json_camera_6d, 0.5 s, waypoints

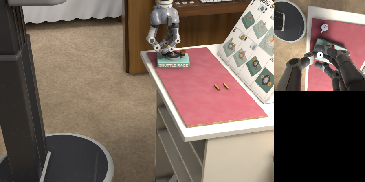R 107 -175 1542, 1 86 51, 96 -15 24, 17, tips 0 -19 177, 30 -4 167, 0 21 178, -30 -4 167. Base. Camera 717, -1 -86 -51
{"arm": {"position": [0.107, -0.175, 1.542], "rotation": [-0.281, -0.489, 0.826, 0.960, -0.150, 0.238], "gripper": 0.017, "thumb": [0.000, -0.019, 0.177], "index": [0.030, -0.004, 0.167], "middle": [0.000, 0.021, 0.178], "ring": [-0.030, -0.004, 0.167]}, "base": [0.000, 0.000, 0.000]}

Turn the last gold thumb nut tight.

{"arm": {"position": [0.107, -0.176, 1.543], "rotation": [0.492, -0.446, 0.748, 0.871, 0.246, -0.426], "gripper": 0.002, "thumb": [0.000, -0.014, 0.176], "index": [0.030, -0.003, 0.168], "middle": [0.000, 0.012, 0.174], "ring": [-0.030, -0.003, 0.167]}, "base": [0.000, 0.000, 0.000]}
